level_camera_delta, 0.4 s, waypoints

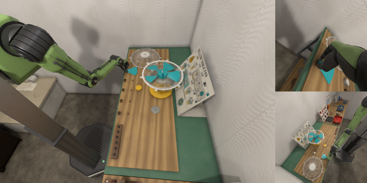R -160 852 897, 24 97 -4, 14 1 99, 0, tips 15 37 124, 17 60 125, 6 44 72, -10 40 64. Base. Camera 887, -5 79 61, 100 7 0

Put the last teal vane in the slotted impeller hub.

R500497500500500500501t503525489i504473487m500500495r500500496 B500500501
